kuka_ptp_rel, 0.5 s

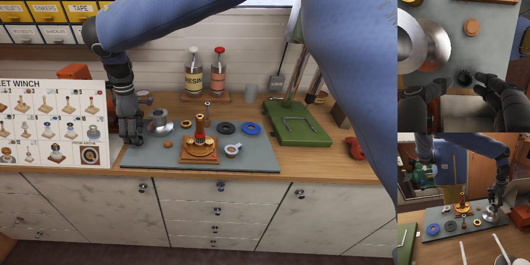R joints 122 -12 -110 90 -62 32 8, 626 323 60, -2 0 -100, -100 -10 2, 45, tips 0 -35 176, 15 33 178, -15 33 178. Torso joints 550. Camera 139 12 500, 77 11 -63, 14 -99 0

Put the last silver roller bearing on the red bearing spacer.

PTP_REL {A1 -1.29, A2 -0.22, A3 -0.55, A4 0.27, A5 0.45, A6 -1.43, A7 0.34}
GRIP(18.8)
SET_thumb({thumb_x 0.0, thumb_y 2.6, thumb_z 0.0})
SET_index({index_x 0.0, index_y -6.9, index_z 0.0})
SET_middle({middle_x 0.0, middle_y -5.2, middle_z 0.0})
